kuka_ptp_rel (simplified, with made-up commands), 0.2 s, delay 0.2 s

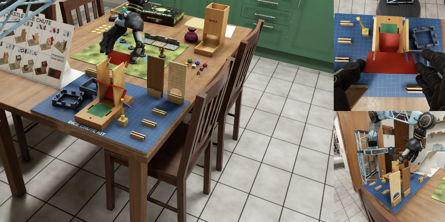R joints 31 61 32 62 -26 97 -85, 748 -217 229, -53 8 -85, 11 99 2, 98, tips 0 -59 176, 30 71 178, 0 62 179, -30 71 178. Torso joints 539. Base. Camera -424 -832 855, 78 27 -57, 35 -93 5

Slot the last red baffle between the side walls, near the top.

PTP_REL {A1 0.31, A2 -0.35, A3 -0.02, A4 1.10, A5 0.05, A6 -0.66, A7 0.14}
GRIP(83.1)
